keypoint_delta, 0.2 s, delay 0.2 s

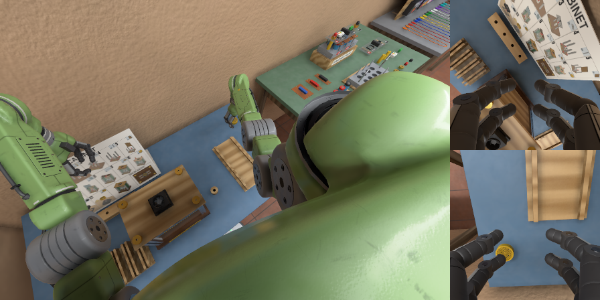R 61 779 606, 0 100 0, -83 0 -56, 53, tips 19 -35 146, 18 35 147, -18 35 147, -18 -35 147. L -466 536 235, 0 100 0, 1 0 100, 23, tips 18 19 147, 18 -19 146, -18 -19 146, -18 19 147. Base. Camera 1676, 0 88 48, 100 0 0

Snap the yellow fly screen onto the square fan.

R501504506503500500496499495t500500500i500500500m500500500r500500500 L501501506500501495500500504t500501500i500500500m500500500r500500500 B574440500
